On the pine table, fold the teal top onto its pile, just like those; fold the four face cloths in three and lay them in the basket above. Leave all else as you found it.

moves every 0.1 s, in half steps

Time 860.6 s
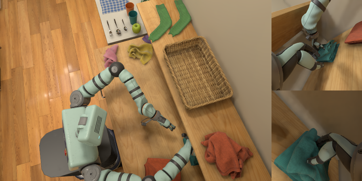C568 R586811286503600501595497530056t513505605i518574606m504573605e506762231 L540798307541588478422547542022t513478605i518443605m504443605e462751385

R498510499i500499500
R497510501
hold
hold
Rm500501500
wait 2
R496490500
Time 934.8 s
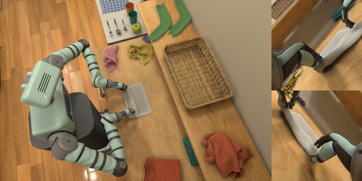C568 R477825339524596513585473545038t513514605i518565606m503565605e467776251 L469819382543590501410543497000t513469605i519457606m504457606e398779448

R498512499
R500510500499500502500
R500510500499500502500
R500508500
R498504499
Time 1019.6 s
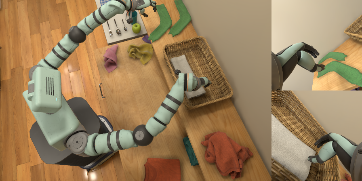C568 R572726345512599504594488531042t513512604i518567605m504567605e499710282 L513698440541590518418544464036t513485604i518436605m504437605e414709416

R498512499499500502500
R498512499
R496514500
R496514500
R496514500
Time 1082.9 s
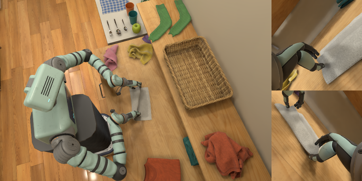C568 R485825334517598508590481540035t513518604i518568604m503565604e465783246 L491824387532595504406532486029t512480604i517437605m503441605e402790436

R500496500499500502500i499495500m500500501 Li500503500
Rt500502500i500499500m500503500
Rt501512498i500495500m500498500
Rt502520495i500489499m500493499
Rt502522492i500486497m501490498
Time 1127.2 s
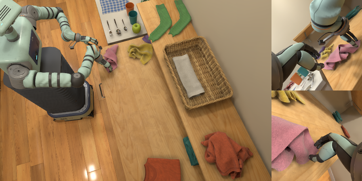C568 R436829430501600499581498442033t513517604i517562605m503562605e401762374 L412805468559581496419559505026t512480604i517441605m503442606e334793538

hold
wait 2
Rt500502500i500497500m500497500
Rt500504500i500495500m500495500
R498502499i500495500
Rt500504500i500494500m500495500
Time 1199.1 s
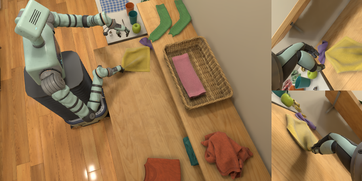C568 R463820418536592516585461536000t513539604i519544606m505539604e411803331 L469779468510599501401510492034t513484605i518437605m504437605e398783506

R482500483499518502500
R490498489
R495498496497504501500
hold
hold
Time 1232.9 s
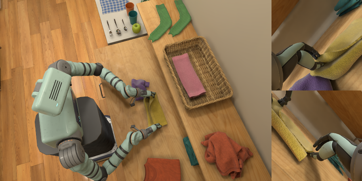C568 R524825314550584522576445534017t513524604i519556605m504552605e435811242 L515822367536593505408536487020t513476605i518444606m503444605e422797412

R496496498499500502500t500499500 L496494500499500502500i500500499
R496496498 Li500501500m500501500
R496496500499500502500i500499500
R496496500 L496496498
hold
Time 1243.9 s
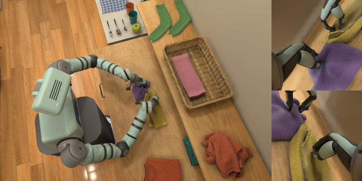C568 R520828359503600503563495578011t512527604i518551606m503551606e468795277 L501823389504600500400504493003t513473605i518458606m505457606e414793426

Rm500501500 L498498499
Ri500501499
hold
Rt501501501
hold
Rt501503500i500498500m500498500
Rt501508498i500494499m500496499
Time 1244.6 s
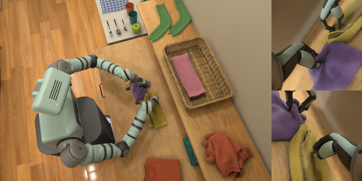C568 R520828359503600503563495578010t513528605i518551605m504551605e468795277 L501824389504600500400504493003t513473605i518458606m505457606e414793426

Rm500496499
Rt500505498
Rt500501500i500499500
Rt500499500i500501500m500499500
Rt500498500
hold
Rt499498501i500501501
hold
R499502497
R499504497
hold
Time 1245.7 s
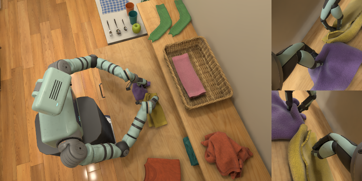C568 R521828359504600504563495578003t513532604i518547605m503548605e468796277 L501823389504600500400504493003t513473605i518458606m505457606e414793426

L497498503
L494496508
L492496512
L492496512
L492494512
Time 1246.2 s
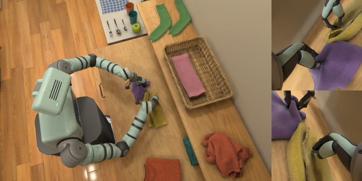C568 R521828359504600504563495578003t513532604i518547605m503548605e468796277 L500823391504600500400504493003t513473605i518458606m505457606e412793427

L492494512
L492496512
L492496512
L492494512
L492494512
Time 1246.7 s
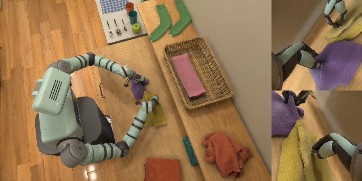C568 R521828359504600504563495578003t513532604i518547605m503548605e468796277 L498822395504600500400504493003t513473605i518458606m505457606e409792430

L492496512
L493496510
L492494512
L492494512
L492494512
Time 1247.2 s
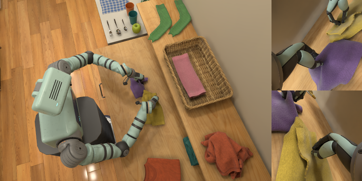C568 R521828359504600504563495578003t513532604i518547605m503548605e468796277 L496822399504600500400504493003t513473605i518458606m505457606e407791432

L491494511
L491496511
L491496514
R497504497500500500500 L491496514
L492494512
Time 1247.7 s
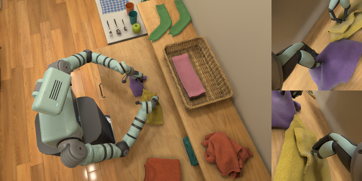C568 R521828360503600504563495578003t514532604i518548605m503548605e468796277 L495821401504600500400504493003t513473605i518457606m505457606e404790434

L494494508
Lt504464482
hold
Rt498497501 Lm499513493
hold
hold
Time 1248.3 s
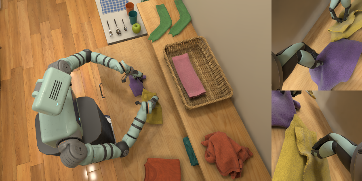C568 R520828360504600504563495578002t515533604i518548605m503548605e468796276 L494821403504600500400504493003t513472605i518457606m504457606e403790435

Li496525486
hold
R500502496
R500494496 Li496525486
R500484496
R499476497
R496472498
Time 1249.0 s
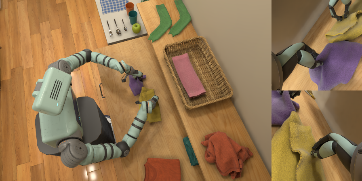C568 R520826359503600504563495578005t513530604i518548605m503548605e468795276 L494821403504600500400504493003t513473605i518457606m504457606e403790435

R495472497t499497500i500503500m500503501
R494476495m500504501
R484480492i500503500
R475484486t500499500m500502500
R463486481
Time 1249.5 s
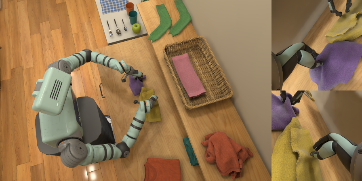C568 R517820358504600504563495578011t512527604i518551605m503551605e468796275 L494821403504600500400504493003t513473605i518457606m504457606e403789435

R455488477
R455494477
R457502478
R460508482
R464514483
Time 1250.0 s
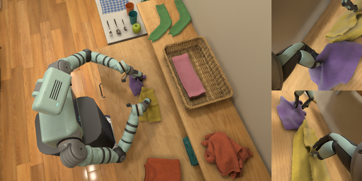C568 R506820352504600504563495578011t513527604i518552605m503552605e462801268 L494821403504600500400504493003t513473605i518457606m504457606e403789435

R473516487
R484516492
R493514497
R497514497
R499512497
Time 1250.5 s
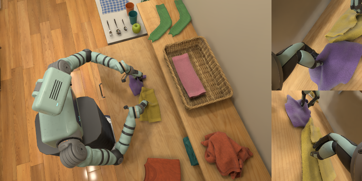C568 R502825351503600504563495578011t513527604i518552605m503552605e458804266 L494821403504600500400504493003t513473605i518457606m504457606e403789435

R498512499
R498512499
R498510499
R498510499
R499510497
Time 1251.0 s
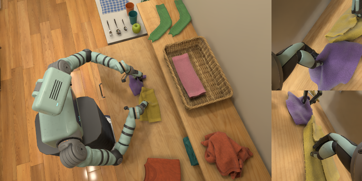C568 R502829351503600504563495578011t512527604i518552605m503552605e457805265 L494821403504600500400504493003t513473605i518457606m504457606e403789435

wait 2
Rt500499500
hold
Rt500498500
Rt501498501 L499496502
L499496506
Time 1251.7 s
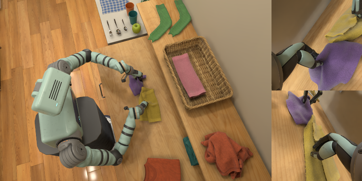C568 R502829351504600504563495578011t513527604i518552605m503552605e457805265 L494821403504600500400504493003t513473605i518457606m504457606e403789435

L498496508
Ri500500501 L498496508
L498496508
L498496508
L500496509
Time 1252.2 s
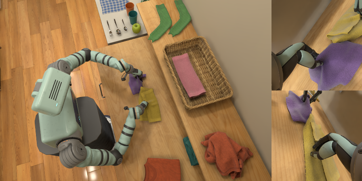C568 R502829351503600504563495578011t513528604i518551606m503552605e457805265 L494821406504600500400504493003t513473605i518457606m504457606e402788436

L499496511
L499496511
L498496508
Rt501497501i500500499m500500501 L498496508
L498496510
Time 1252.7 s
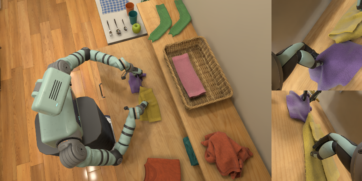C568 R502829351503600504563495578011t513528604i518552606m503552605e457805265 L494820408504600500400504493003t513473605i518457606m504457606e402788437

Rt500497501 L499496511
L499496511
R499506497500500500500t500496501 L498496510
L498496510
Rt499495501 L498496508
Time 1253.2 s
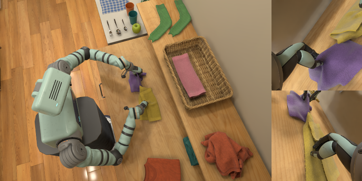C568 R502829351504600504563494578010t513529604i518552605m504552606e457805265 L494820410504600500400504493003t513473605i518457606m504457606e401787438

hold
Rm500500499
Rt499494501
hold
Rm499499500
Rt498493501
hold
Rt498487501i500505500m500504500
R497504497500506500500t498480500i500512500m500511500
R497502497499512502500t498478500i500514500m500513500 L498498499
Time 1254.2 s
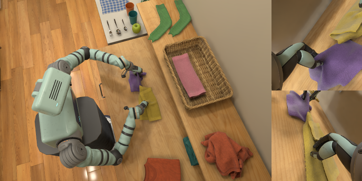C568 R502829351503600504564494577017t513526603i518555605m503556605e457805266 L494820411504600500400504493003t513473605i518457606m504457606e401787438

R497498497497514501500t498478500i500512500m500511500 L498498495
R497496497498514499500t498481500i500508500m500508500 L498498495
R495494497500516500500t498486500i500506500m500505500 L499496493
R495492497500516500500t500508500i500495500m500497500 L499496493
R496492498498516499500t502525497i499486498m500492499e498500510 L499498493
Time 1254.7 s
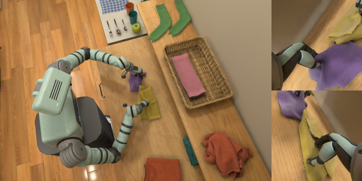C568 R501828351503600503574496567047t512507604i518567605m503567605e454807269 L494820410504600500400504493003t513473605i518457606m504457606e401787438

R496492498498514499500t503532494i499482497m500490498e504496506 L499498493
R496492498499512502500i500487497m500492498e506494505 L499498493
R496494500499510502500t499489503i501507502m500502502e507496503 L499498493
R498496499500506500500
hold
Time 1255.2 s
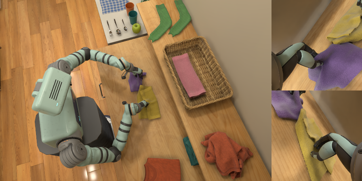C568 R500827351503600502581497559024t513523604i518559605m503560605e455806270 L494821409504600500400504493003t513473605i518457606m504457606e402788437

Rm500502500
hold
hold
R498500499
R498506499499500502500
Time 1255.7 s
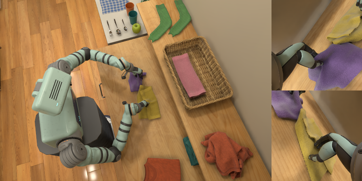C568 R501827351503600502581497559033t512517605i518562605m503562605e455806270 L494821409504600500400504493003t513473605i518457606m504457606e402787437

R499508497
R499508497499500502500
hold
hold
hold
Rt500506500i500495500m500495500
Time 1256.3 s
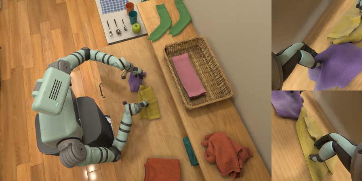C568 R500829351501600501581498559033t512517605i518562605m503562605e455806270 L494821409504600500400504493003t513473605i518457606m504457606e402787437

hold
Rt500507500i500495500
R499504497t501506500i500495500m500495500
Rt501506500i500495500
Rt501506500i500494500m500495500
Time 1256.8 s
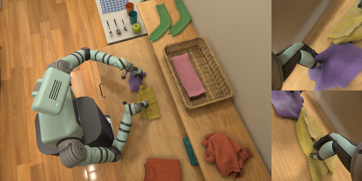C568 R500829351501600501581498559019t512523605i518555606m503556605e455806270 L494821409504600500400504493003t513473605i518457606m504457606e402787437

Rt500507499i500494500m500495500
Rt500507499i500494500m500495500
Rt500507499i500493499m500495500
Ri500493499m500495500
Rt500505500i500493500m500495500
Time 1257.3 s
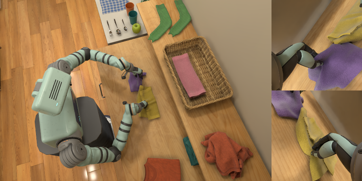C568 R501829351502600501581498559006t512530604i518548606m503550605e455806270 L494821409504600500400504493003t513473605i518457606m504457606e402787437

Rt500504500i499494500m500495500
Rt500505500i499492498m500495500
Rt500506500i500492498m500494500
Rm501494500
Rt501512496i499493498m501495498
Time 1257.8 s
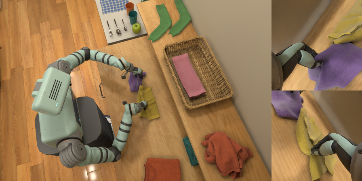C568 R501829351502600501581498559000t513532606i518539604m503545607e455806270 L494821409504600500400504493003t513473605i518457606m504457606e402787437

Rt503528487i497485492m501489494
Rt505540477i496478486m501484491
Rt506542474i496476484m502484491
Ri496478485m502484491
hold
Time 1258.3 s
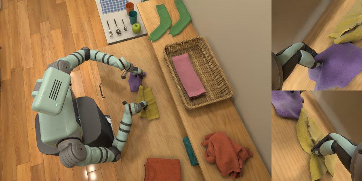C568 R500829351502600501581498559000t511536605i517536603m502545606e455806270 L494821409504600500400504493003t513473605i518457606m504457606e402787437

hold
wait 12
R501502498 L499496502
R501498498 L499496506
R500494496 L499498506
R500490496 L497496505
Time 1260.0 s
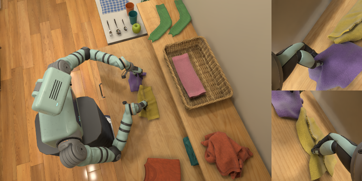C568 R500828351501600501581498559000t511537605i518536603m502545606e455806271 L494821410504600500400504493003t513473605i518457606m504457606e401787438

R499490497 L497496507
R499488497 L497496507
L497496507
L497496507
L497496507
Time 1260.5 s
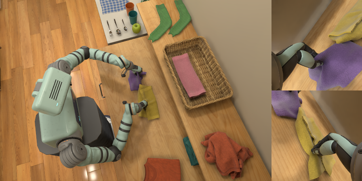C568 R501827351501600501581498559000t511537605i518536603m502545606e455806271 L493820412504600500400504493003t513473605i518457606m504457606e400786439

L497496507
L497496507
L498494508
L498494508
L497496507
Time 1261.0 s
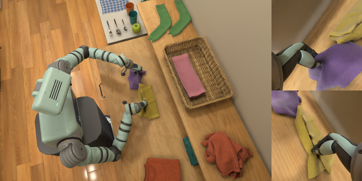C568 R501827351501600501581498559000t511538604i518536603m502546607e455806271 L493820414504600500400504493003t513473605i518457606m504457606e399785440

L497496507
Rt508536476 L498496508
L498496508
R499498497 L498494510
L496494509
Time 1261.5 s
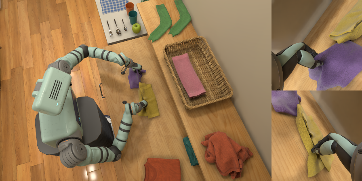C568 R500827352501600501581498559000t511539604i518536603m502546607e455806271 L493820417504600500400504493003t513473605i518457606m504457606e398784441

L497496507
L497496505
L498496504
hold
hold
R501490494t506530482i497483490m502487493e509494495 L498496499
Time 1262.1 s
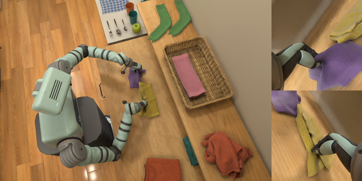C568 R500827352501600501581498559000t511539604i518536603m502546607e455806271 L493820418504600500400504493003t513473605i518457606m504457606e398784441

R500482496501502498500t503505497i500505501m501505499e516490494 L498498495
R500478496t501471502i501532504m500524500e517490497 L499498493
R499476497501504498500t501458501i501537502m500527499e515490500 L499498493
R499476502501504498500i499533499e512490508 L499498493
R497476505500504500500i499518497m500515498e508494512 L499498493
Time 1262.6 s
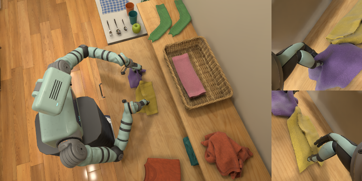C568 R501822352503600502582497557054t512506606i519572607m503573607e458803271 L493820417504600500400504493003t513473605i518457606m504457606e398785440

R498478508500504500500e510492516
R499478513501504498500e515488516
R497480521500506500500e523480517
R496480527500506500500e529474522
R498482534500506500500e530472527
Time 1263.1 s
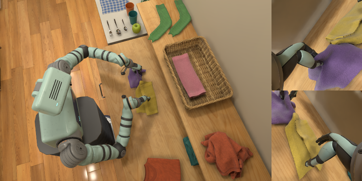C568 R500817357503600501585497553070t512498605i518580605m503581605e463799276 L493820416504600500400504493003t513473605i518457606m504457606e398785440

R497482540500506500500e529470533
R495484544500506500500e526466539
R495484548500506500500e525464540
R494486550502506501500e522462543
R495490548503508499500e510470544
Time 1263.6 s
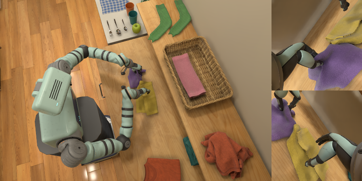C568 R500813370503600501588497548070t512498605i518580605m503581605e470790286 L493820416504600500400504493003t513473605i518457606m504457606e398785440

R496490547501506498500
R495492540500504500500
R496494522
hold
hold
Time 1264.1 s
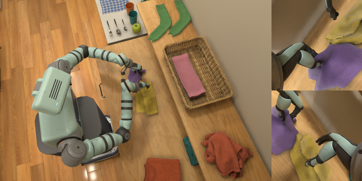C568 R499812379503600501589497545070t512498605i518580605m503581605e470786295 L493820416504600500400504493003t513473605i518457606m504457606e398785440

hold
hold
R497498497500498500500t500502500i500495500m500497500
R495498496500494500500t500508500i500490500m500492500
R494500495500490500500t500512500i500486500m500488500
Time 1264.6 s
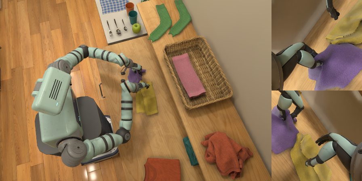C568 R499812379503600501588497547063t512501605i518575605m503577605e470787294 L493820416504600500400504493003t513473605i518457606m504457606e398785440

R494502493500490500500t500511500i500487500m500488500
R495504491500490500500t500511500i500487500m500488500
R493508492502488501500t500510500i500488500m500488500
R490510493502488501500t500510500i500489500m500488500
R491512491500488500500t500510500i500496500
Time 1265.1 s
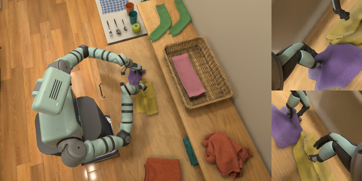C568 R497815377503600502583497556027t512517605i518555605m503558605e471788290 L493820416504600500400504493003t513473605i518457606m504457606e398785440

R491514491500488500500t500510500i500496500m500495500
R489514491500488500500t500505500m500496500
R490516489500488500500i499500500m500499500
R491516491500488500500t501507498i499495499m500496499
R491516491500490500500t500502500i500499500m500499500
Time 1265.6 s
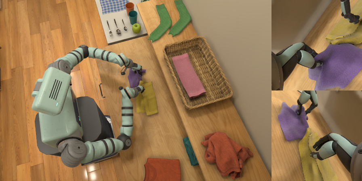C568 R495820375503600502576497565012t513526604i517552605m503552605e471789286 L493820416504600500400504493003t513473605i518457606m504457606e398785440

R489518491500492500500
R489520491500492500500
R491518491502494501500i500501500
R496510494502496501500
hold
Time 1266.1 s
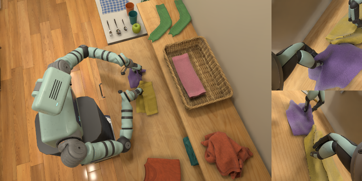C568 R493825374502600503572496570011t513527605i518551605m503551605e470791282 L493820416504600500400504493003t513473605i518457606m504457606e398785440

hold
hold
R497500497
R497506497
R499510497
R498510499
